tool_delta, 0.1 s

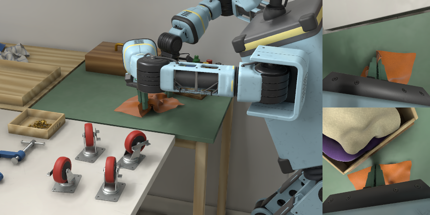R 36 874 1895, 0 100 0, 61 0 -79, 2. L -56 848 1738, 8 99 -7, -77 10 63, 2. Base. Camera 1748, 0 44 90, 100 -1 0

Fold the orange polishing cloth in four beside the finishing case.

R501500502500500500498 L498485503502500498498 B500500500
